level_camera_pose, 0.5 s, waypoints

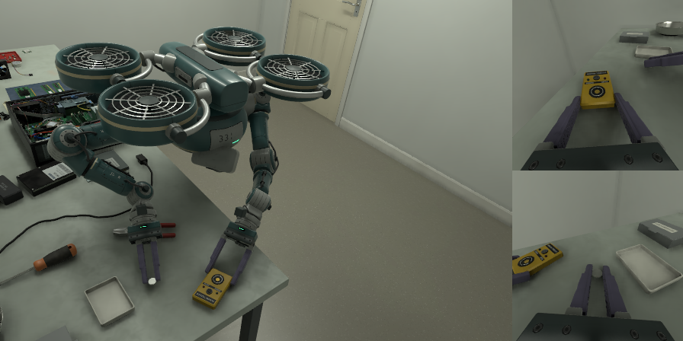R -180 793 597, 29 45 -84, -96 12 -26, 19. L -6 803 627, -37 45 -81, -91 -1 42, 63. Camera 818, 6 59 81, 99 -10 0
R455698399529545416404512474019 L498701407463545419409499542063

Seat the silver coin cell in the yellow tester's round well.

R457693397528552419436573525017 L498701407463545419409500542054
